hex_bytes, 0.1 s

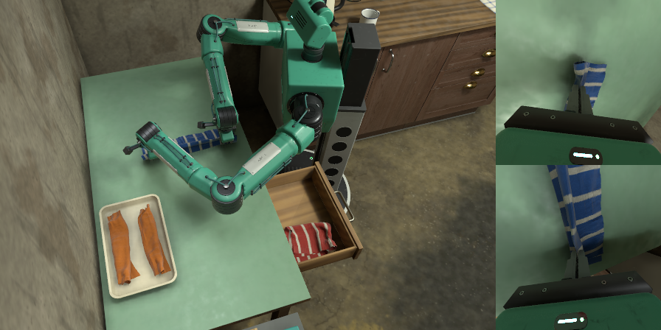R -76 1289 1105, -11 93 34, -29 -36 89, 2. L -342 1289 1019, -10 93 35, -30 -36 88, 2. Base. Camera 2139, 2 80 60, 100 -2 0

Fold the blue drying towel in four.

7FA7AF82A7E17FF800FB98047A681E7DA7FA7FFF9C800800800
